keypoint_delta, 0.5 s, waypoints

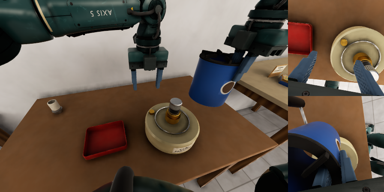R 264 155 288, -2 100 -1, 25 -1 -97, 16. L 9 211 319, -1 100 0, 99 1 15, 69. Base. Head -9 39. Camera 440, 0 63 78, 100 0 0

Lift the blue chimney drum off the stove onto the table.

R567602537501500473494499503 L594518469507498501499501499 B500500500
